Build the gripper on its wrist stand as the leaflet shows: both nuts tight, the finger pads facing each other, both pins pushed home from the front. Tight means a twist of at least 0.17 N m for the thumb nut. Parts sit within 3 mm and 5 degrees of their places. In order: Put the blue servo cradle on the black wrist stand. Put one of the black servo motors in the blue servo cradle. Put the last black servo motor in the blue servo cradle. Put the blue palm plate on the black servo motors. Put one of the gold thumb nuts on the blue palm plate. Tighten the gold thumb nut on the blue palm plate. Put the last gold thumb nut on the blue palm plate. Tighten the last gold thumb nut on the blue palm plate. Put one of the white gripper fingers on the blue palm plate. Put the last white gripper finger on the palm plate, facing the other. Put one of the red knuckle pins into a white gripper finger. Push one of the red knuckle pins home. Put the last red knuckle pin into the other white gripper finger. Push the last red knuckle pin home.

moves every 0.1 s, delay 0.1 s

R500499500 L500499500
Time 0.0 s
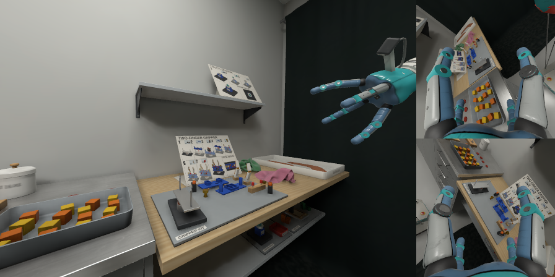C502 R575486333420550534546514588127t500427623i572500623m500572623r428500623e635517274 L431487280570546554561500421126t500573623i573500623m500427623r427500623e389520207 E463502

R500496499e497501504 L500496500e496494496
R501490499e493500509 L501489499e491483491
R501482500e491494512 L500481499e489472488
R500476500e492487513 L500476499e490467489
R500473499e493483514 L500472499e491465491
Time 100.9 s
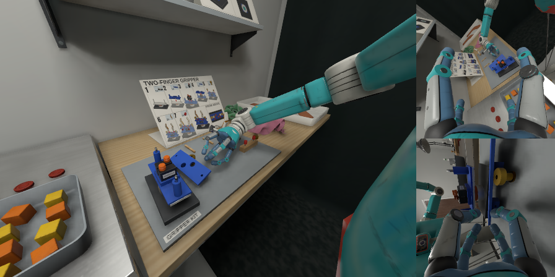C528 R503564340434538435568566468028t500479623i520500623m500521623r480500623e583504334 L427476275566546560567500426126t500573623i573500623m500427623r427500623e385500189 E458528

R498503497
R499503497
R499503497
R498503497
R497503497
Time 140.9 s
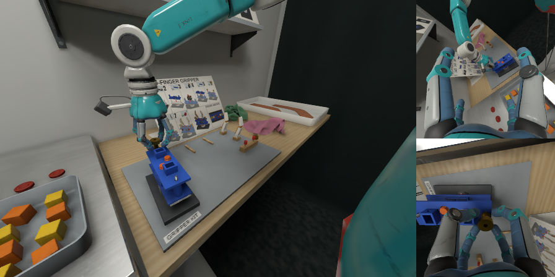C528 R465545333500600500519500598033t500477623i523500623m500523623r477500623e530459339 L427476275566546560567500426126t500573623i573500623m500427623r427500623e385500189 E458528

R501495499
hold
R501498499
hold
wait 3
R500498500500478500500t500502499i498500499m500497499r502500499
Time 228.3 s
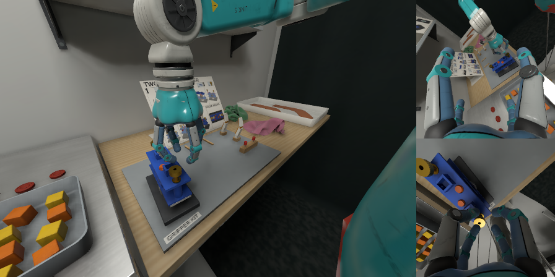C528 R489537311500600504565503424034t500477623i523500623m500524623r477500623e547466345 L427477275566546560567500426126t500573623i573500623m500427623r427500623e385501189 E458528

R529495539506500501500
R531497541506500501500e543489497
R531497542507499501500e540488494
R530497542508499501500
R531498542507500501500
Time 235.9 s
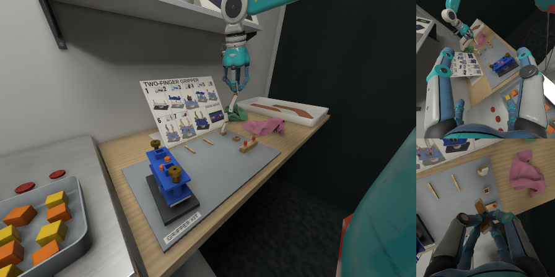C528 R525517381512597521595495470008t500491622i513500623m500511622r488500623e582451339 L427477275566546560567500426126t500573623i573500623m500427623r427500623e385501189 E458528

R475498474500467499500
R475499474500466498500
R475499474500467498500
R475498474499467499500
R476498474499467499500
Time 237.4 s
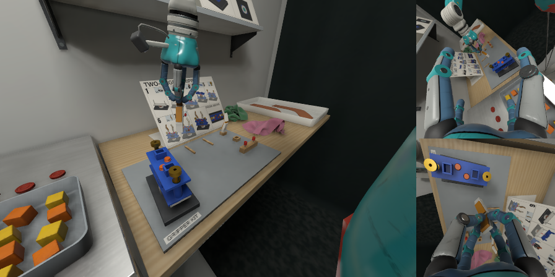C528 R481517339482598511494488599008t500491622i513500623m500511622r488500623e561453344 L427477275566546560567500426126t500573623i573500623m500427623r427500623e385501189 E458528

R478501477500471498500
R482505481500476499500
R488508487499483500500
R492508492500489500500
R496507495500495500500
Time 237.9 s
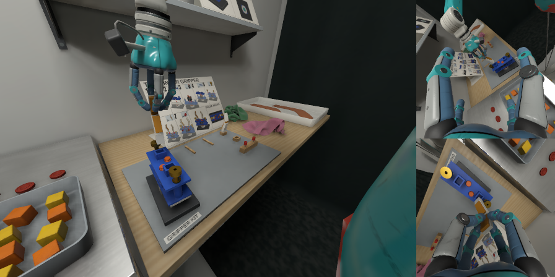C528 R470519328481598501447489584008t500491622i513500623m500511622r488500623e549455344 L427477275566546560567500426126t500573623i573500623m500427623r427500623e385501189 E458528

R500506498
R501503500500500500500
hold
hold
hold
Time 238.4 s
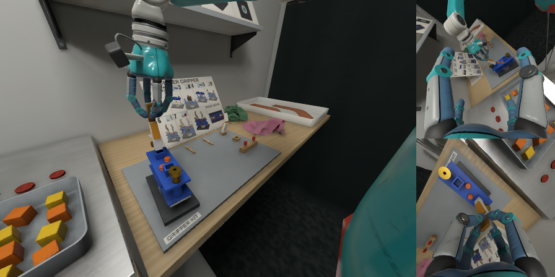C528 R469522327482598500443489582008t500491622i513500623m500511622r488500623e548457344 L427477275566546560567500426126t500573623i573500623m500427623r427500623e385501189 E458528

R501498499
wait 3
R501500500
R501501501
R500502501
R500503501
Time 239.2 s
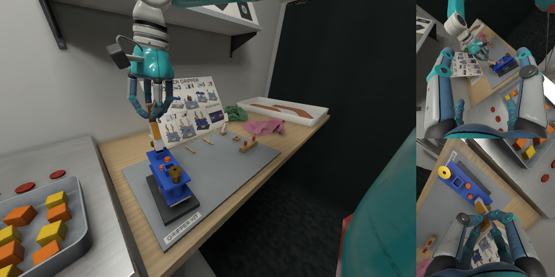C528 R469523327482598500443489582008t500491622i513500623m500511622r488500623e548457344 L427477275566546560567500426126t500573623i573500623m500427623r427500623e385501189 E458528

R501504501
R501504500
R501504499
R501504499
R501504499
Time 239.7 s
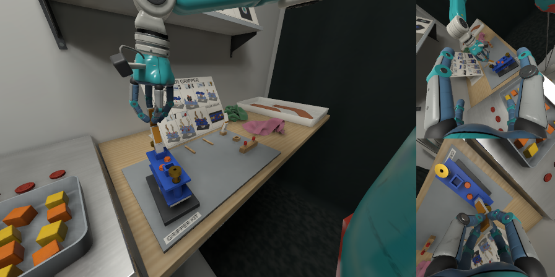C528 R469526328482598500443489582008t500491622i513500623m500511622r488500623e548459344 L427477275566546560567500426126t500573623i573500623m500427623r427500623e385501189 E458528

R500504499
R500504499
R500504499
R501503499
R501502500
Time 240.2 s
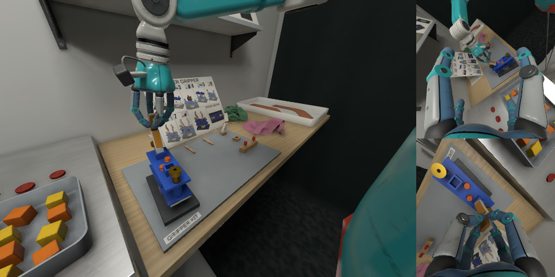C528 R469529328482598500443489582008t500491622i513500623m500511622r488500623e547460344 L427477275566546560567500426126t500573623i573500623m500427623r427500623e385501189 E458528

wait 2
Rt500515491i475500484m500477485r524500485
Rt500505497i491500496m500491496r509500496
Rt500499500i501500500m500501500r499500500
Rt500498500i502500500m500502500r498500500
Rt500497500i503500500m500503500r497500500
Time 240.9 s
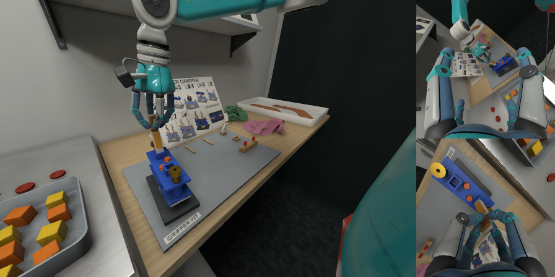C528 R469529328481598500443489582011t500489623i515500624m500513623r487500624e547461344 L427477275566546560567500426126t500573623i573500623m500427623r427500623e385501189 E458528

Rt500496499i503500499m500504499r496500499
Rt500488500i511500499m500512499r488500499
Ri508500500m500510500r490500500
Rt500491501
hold
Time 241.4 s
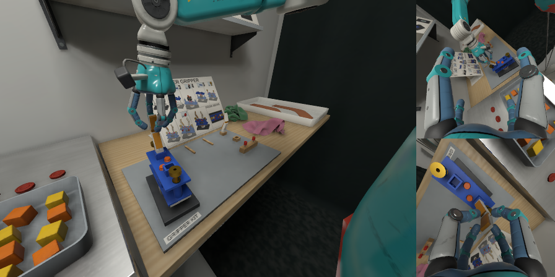C528 R469529328482598500443489582032t500478622i524500623m500523622r477500623e547461344 L427477275566546560567500426126t500573623i573500623m500427623r427500623e385501189 E458528

Rr499500500
hold
R501498499
R501495499
R500490499
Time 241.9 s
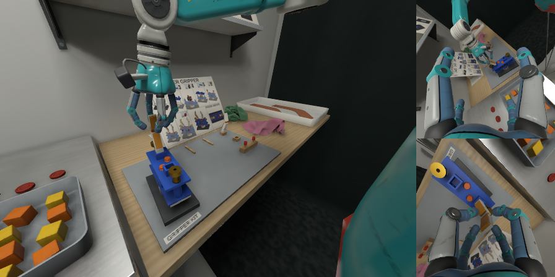C528 R469529328482598500443489582036t500475623i525500623m500525623r475500623e547461344 L427477275566546560567500426126t500573623i573500623m500427623r427500623e385501189 E458528

R500482499
R501476500
R504472503501503500500
R508471508501506501500i499500500
R515475516501512502500t500504499i493500498m500495499r506500498e521485499
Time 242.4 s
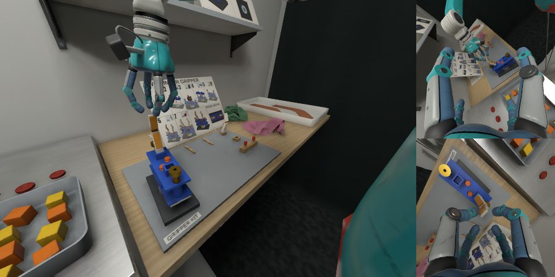C528 R470518329481598502446488583036t500475623i525500623m500525623r475500623e549456344 L427477275566546560567500426126t500573623i573500623m500427623r427500623e385501189 E458528

R521482524502517503500t500501500i499500500m500499500r501500500e528488499
R527491532502523504500t500504499i493500498m500494498r507500498e535494499
R532498538503527505500t500499501i502500501m500501501r499500501e539498498
R534502541503529506500e538499496
R534502541503529506500r497500501e534498494
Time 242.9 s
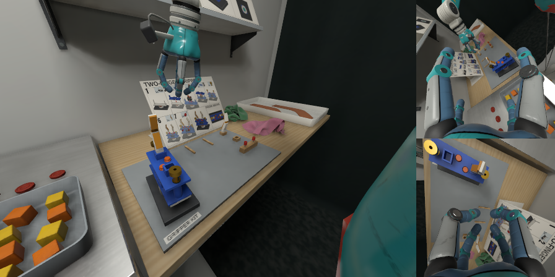C528 R483512346477596514484482597031t500478623i520500623m500521622r479500622e565451343 L427477275566546560567500426126t500573623i573500623m500427623r427500623e385501189 E458528

R534501541503530505500i502500500
R534501541503530505500
R533502541504529505500
R533502542504529505500
R532503540503528505500
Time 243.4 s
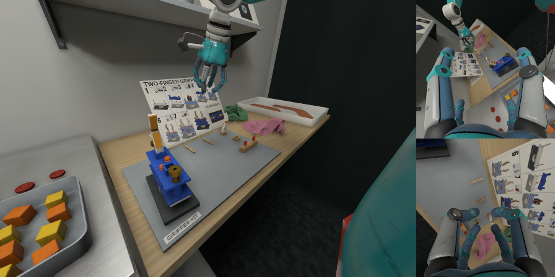C528 R502514370480593532541478589033t500477623i523500623m500523623r477500623e581451340 L427477275566546560567500426126t500573623i573500623m500427623r427500623e385500189 E458528

R532505539503526505500
R529510536503522504500
R525516531502517503500
R521523526501510502500
R519528522501505501500
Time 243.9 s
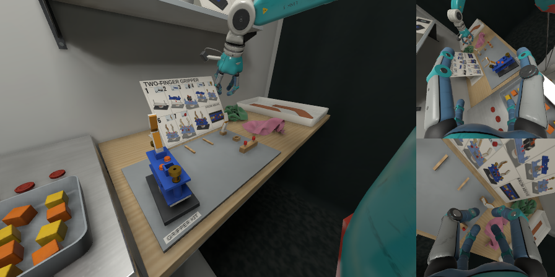C528 R518520390489590542574479564033t500477623i523500623m500523623r477500623e587454338 L427477275566546560567500426126t500573623i573500623m500427623r427500623e385500189 E458528

R515528517e499508502
R512524514
R508516510
R505510505
R503504502
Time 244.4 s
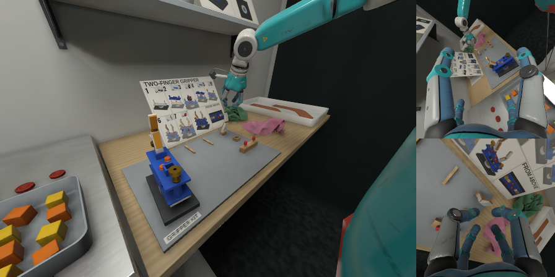C528 R525533398490590543576479562033t500477623i523500623m500523623r477500623e587459339 L427477275566546560567500426126t500573623i573500623m500427623r427500623e385500189 E458528

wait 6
R500498499
hold
hold
R499502503498500502500
R499506507497499503500
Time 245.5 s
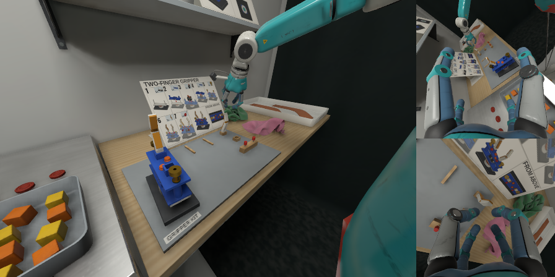C528 R525534399489590543576480562033t500477623i523500623m500523623r477500623e587459339 L427477275566546560567500426126t500573623i573500623m500427623r427500623e385500189 E458528

R498511511495498505500
R497516514492497507500
R497521516492497507500
R498523514493498506500
R498522510495499505500
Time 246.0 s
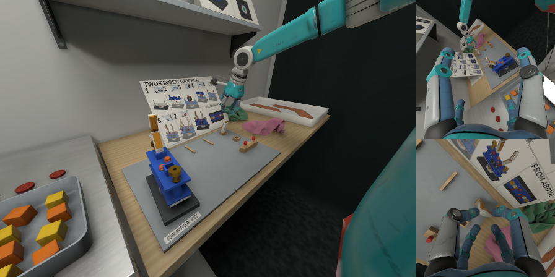C528 R523544406478592531575495566033t500477623i523500623m500523623r477500623e583466342 L427477275566546560567500426126t500573623i573500623m500427623r427500623e385500189 E458528

R499520505497499503500
R500515502
R501511500
R501507499
R501504499
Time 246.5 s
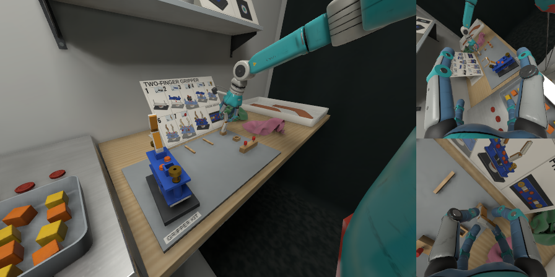C528 R523553408475593527574500567033t500477623i523500623m500523623r477500623e578473343 L427477275566546560567500426126t500573623i573500623m500427623r427500623e385500189 E458528

hold
hold
Rt500505500i496500500m500495500r504500500
Rt500506500i495500500r505500500
Rm500494500
Rt500506500i495500500m500494500r505500500
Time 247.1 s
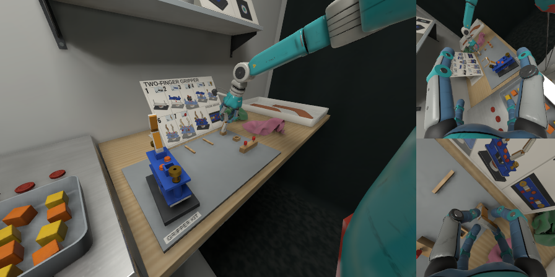C528 R523554408475593528574500567028t500480624i521500623m500521623r479500623e578474343 L427477275566546560567500426126t500573623i573500623m500427623r427500623e385500189 E458528

Rt500506500i495500500m500494500r505500500
Rt500506500i495500500m500494500r505500500
Rt500506500i495500500m500494500r505500500
Rt500502499i499500500m500497499r501500500
Rt500510494i487500493m500485492r513500493
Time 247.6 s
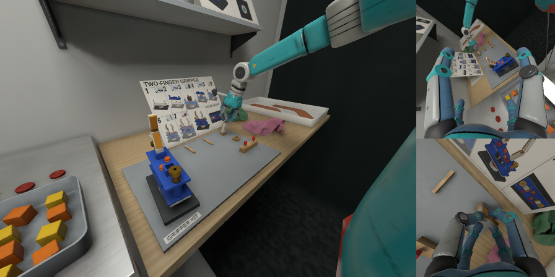C528 R523554408475593528574500567015t500487624i516500624m500515625r484500624e578474343 L427477275566546560567500426126t500573623i573500623m500427623r427500623e385500189 E458528

Rt500517489i476500485m500474483r524500485
Rt500523484i470500477m500468475r530500477
R500496500i472500479m500469476r528500480
R500492500
R500488500t500521486i473500480m500470477r526500482
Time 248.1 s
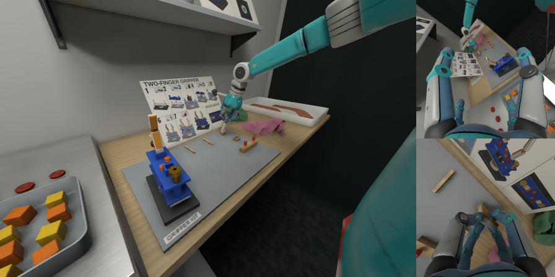C528 R523554408475593527574500567012t500488623i513500622m500513623r488500621e578474343 L427477275566546560567500426126t500573623i573500623m500427623r427500623e385501189 E458528

R500485500
R500484500
R501485499
R501488499i474500482
R501491499
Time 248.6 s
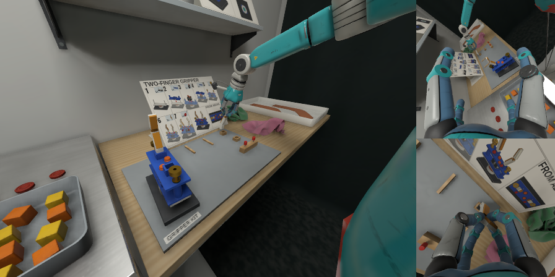C528 R523547408475593528574500567012t500488623i512500621m500513623r488500622e580471343 L427477275566546560567500426126t500573623i573500623m500427623r427500623e385500189 E458528

hold
hold
hold
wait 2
R501492499
R501485499
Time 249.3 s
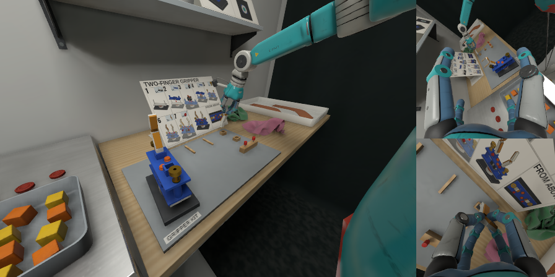C528 R523545408475593528574500567012t500488623i512500621m500513623r488500622e580470342 L427477275566546560567500426126t500573623i573500623m500427623r427500623e385500189 E458528

R500474500
R500465499
R500458497
R499456494i475500483m500469477r525500483e506479496
R496461486e507479495
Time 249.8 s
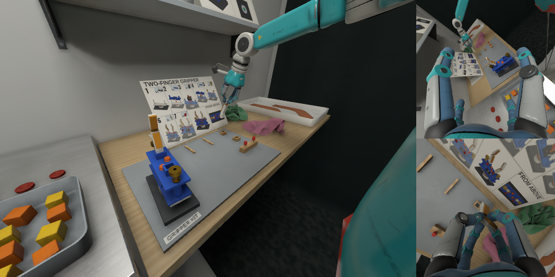C528 R523530408475593528574500567012t500488623i512500621m500513623r488500622e583463341 L427477275566546560567500426126t500573623i573500623m500427623r427500623e385500189 E458528

R492471477499501499500
R487482467
R484490459499502499500
R483495455498502498500
R481498453498502498500
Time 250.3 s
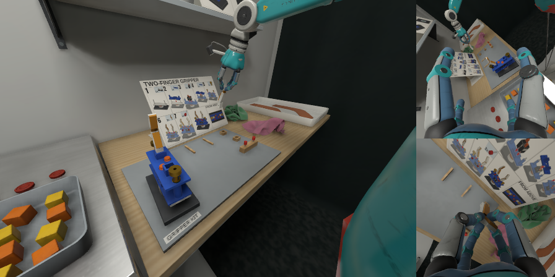C528 R517517394476593527576500566012t500488623i512500621m500513623r488500622e587454338 L427477275566546560567500426126t500573623i573500623m500427623r427500623e385500189 E458528

R481499452498502499500
R481498452498502499500
R481498452498502499500
R480499452498502499500
R480499452498502499500e483496505
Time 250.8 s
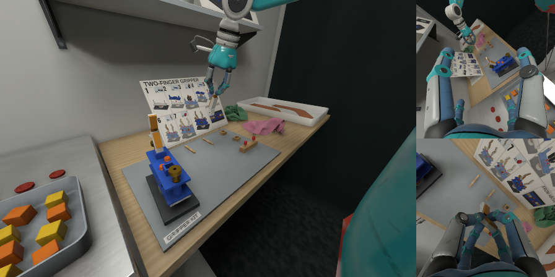C528 R506517367480595524578501563012t500488623i512500621m500513623r488500622e586452339 L427477275566546560567500426126t500573623i573500623m500427623r427500623e385500189 E458528

R481499452498502499500
R481498453
R481498452499501499500
R481499452498502498500t500522485m500469476
R480499452498502498500
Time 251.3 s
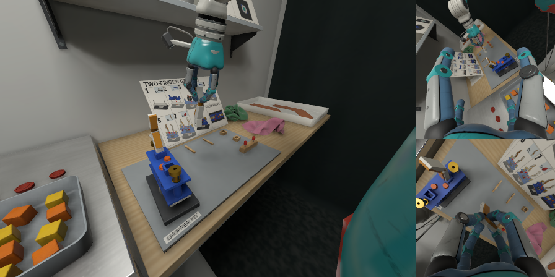C528 R495517341482596522580501560012t500488623i512500621m500513623r488500622e574451342 L427477275566546560567500426126t500573623i573500623m500427623r427500623e385500189 E458528

R480499452498502499500e459497503
R481499454498502499500
R484502459498502499500
R487505466
R491507476499501500500
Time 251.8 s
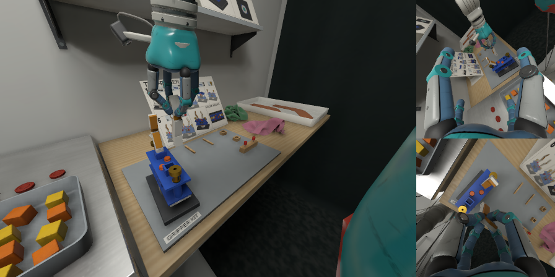C528 R484518316486597519582501557012t500488623i512500621m500513623r488500622e552451343 L427477275566546560567500426126t500573623i573500623m500427623r427500623e385500189 E458528

R494508485
R498508492
R500506497
hold
hold
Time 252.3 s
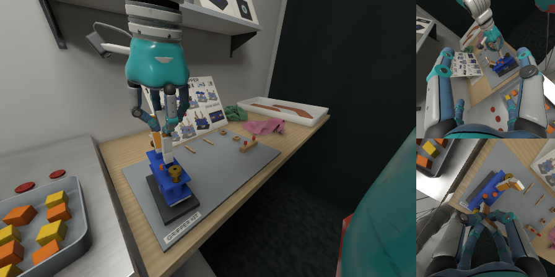C528 R481522308486597518583501556012t500488623i512500621m500513623r488500622e543454342 L427477275566546560567500426126t500573623i573500623m500427623r427500623e385500189 E458528

Ri476500484m500468475
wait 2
R501499499
R501500499
R501502499
R501503499
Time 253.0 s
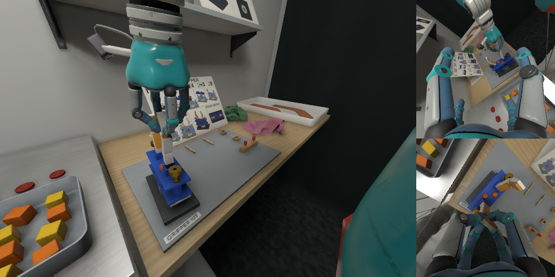C528 R481523308486597518583501556012t500488623i512500621m500513623r488500622e543455343 L427477275566546560567500426126t500573623i573500623m500427623r427500623e385500189 E458528

R501504499r524500484
R500504499
R500504499
R501504500
R501504500
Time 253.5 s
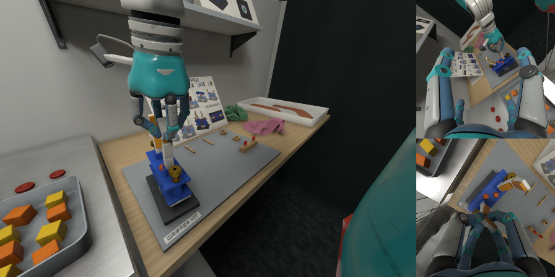C528 R481525308486597518583501556012t500488623i512500621m500513623r488500622e543456343 L427477275566546560567500426126t500573623i573500623m500427623r427500623e385500189 E458528

R501504499
R500504499
R500504499
R501503499
R501502499
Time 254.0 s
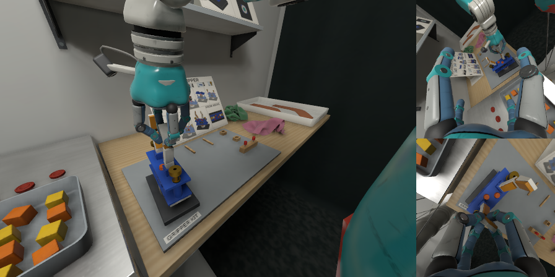C528 R481528308486597518583501556012t500488623i512500621m500513623r488500622e542458343 L427477275566546560567500426126t500573623i573500623m500427623r427500623e385500189 E458528

R500501499
hold
hold
Rt500518489i482500489m500474482r519500489
Rt500506497i493500497m500490495r507500497
Rt500499500i501500500m500501500r499500500
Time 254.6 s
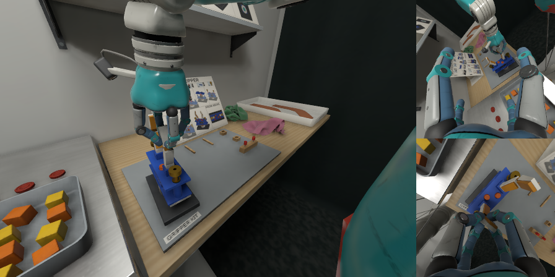C528 R481529308486597518583501556012t500488623i512500622m500513623r488500622e542459343 L427477275566546560567500426126t500573623i573500623m500427623r427500623e385500189 E458528

R501500500t500498500i502500500m500502500r498500500
Rt500497500i503500500m500503500r497500500
Rt500496500i503500500m500503500r496500500
Rt500487499i512500500m500511499r487500500
Rt500490500i511500501m500509500r488500501
Ri508500501r492500501
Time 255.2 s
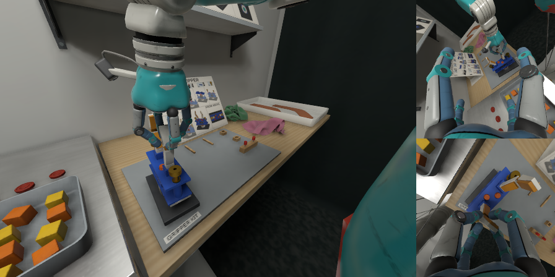C528 R481530308486597518583501556024t500482623i518500622m500518623r483500622e542459343 L427477275566546560567500426126t500573623i573500623m500427623r427500623e385500189 E458528

hold
hold
hold
hold
R501495499
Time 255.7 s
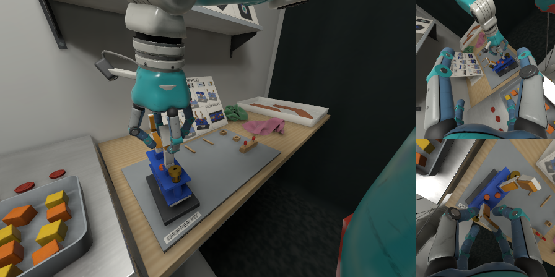C528 R481530308486597518583501556038t500475623i525500623m500525623r474500623e542459343 L427477275566546560567500426126t500573623i573500623m500427623r427500623e385500189 E458528

R501490499
R500483500
R501478500
R504473502e510481499
R508471506t500504500i496500500m500495500r504500500
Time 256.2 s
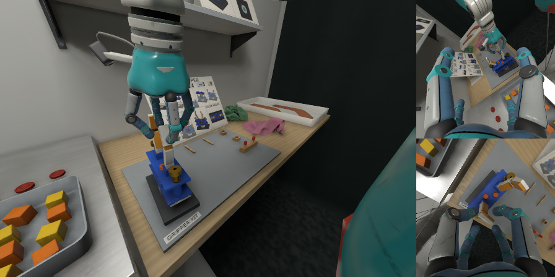C528 R481523308486597518583501556038t500475623i525500623m500525623r474500623e543455343 L427477275566546560567500426126t500573623i573500623m500427623r427500623e385500189 E458528

R514475513499500499500t500505500i495500500r505500500
R521481521499500498500t500505500m500494500
R528490529499500497500t500502499i497500499m500496499r503500499
R533497534498500497500t500509496i487500495m500487494r513500495
R536500536498500498500t500503499i496500499m500495498r504500499
